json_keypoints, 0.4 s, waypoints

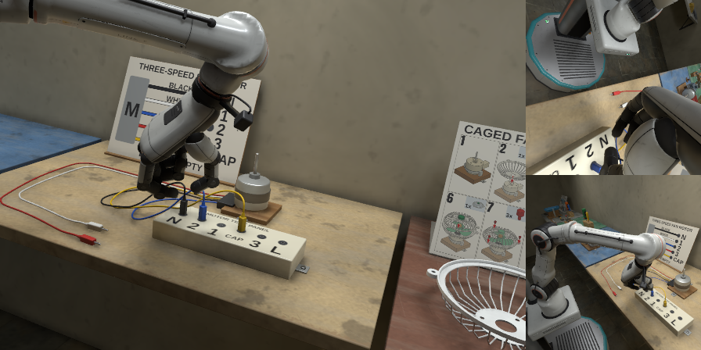R 486 -339 110, 45 -3 -89, -50 82 -28, 8, tips 24 45 155, 25 88 157, 9 61 106, -14 57 94, -30 55 85. Base. Camera -211 -757 444, 88 35 -33, 40 -91 13
{"arm": {"points": [432.4, -335.0, 217.0, 493.3, -350.3, 113.8, 479.3, -327.3, 105.9], "thumb": [24.3, 45.4, 154.9], "index": [25.2, 88.0, 156.6], "middle": [9.0, 61.5, 105.6], "ring": [-13.9, 57.3, 93.7], "little": [-30.1, 55.5, 84.6]}, "base": [0.0, 0.0, 0.000]}

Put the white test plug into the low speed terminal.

{"arm": {"points": [438.2, -239.2, 221.3, 480.9, -266.5, 111.6, 459.2, -251.2, 102.9], "thumb": [24.5, 44.8, 154.5], "index": [25.3, 88.4, 156.2], "middle": [9.0, 61.4, 105.8], "ring": [-13.9, 57.3, 94.3], "little": [-30.0, 55.8, 84.3]}}
